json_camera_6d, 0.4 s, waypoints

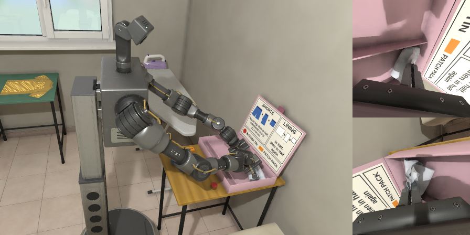R 450 293 1451, 51 45 73, -77 62 16, 4. L 421 245 1510, 63 71 31, 78 -61 -17, 5. Base. Camera 1049, 9 -84 -53
{"right": {"position": [0.450, 0.293, 1.451], "rotation": [0.382, 0.641, -0.666, -0.768, 0.621, 0.156], "gripper": 0.004}, "left": {"position": [0.421, 0.245, 1.510], "rotation": [-0.065, -0.347, 0.936, 0.776, -0.607, -0.171], "gripper": 0.005}, "base": [0.000, 0.000, 0.000]}

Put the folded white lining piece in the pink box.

{"right": {"position": [0.425, 0.313, 1.456], "rotation": [0.360, 0.659, -0.660, -0.835, 0.544, 0.087], "gripper": 0.007}, "left": {"position": [0.398, 0.265, 1.513], "rotation": [-0.095, -0.327, 0.940, 0.845, -0.525, -0.097], "gripper": 0.000}, "base": [0.000, 0.000, 0.000]}
